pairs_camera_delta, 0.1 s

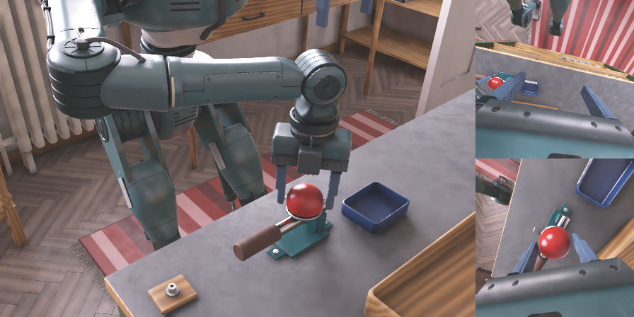R 107 62 782, -1 82 57, 98 11 -15, 66. L 197 -268 907, 0 82 57, 79 -35 51, 110. Base. Camera 586, 0 -82 -57

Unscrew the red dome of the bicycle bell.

R: position x=+0 y=+0 z=+0 rotation rx=-0.1 ry=+23.4 rz=+16.2 | L: position x=+0 y=+0 z=+0 | base forward=+0 left=+0 turn_left=+0.0
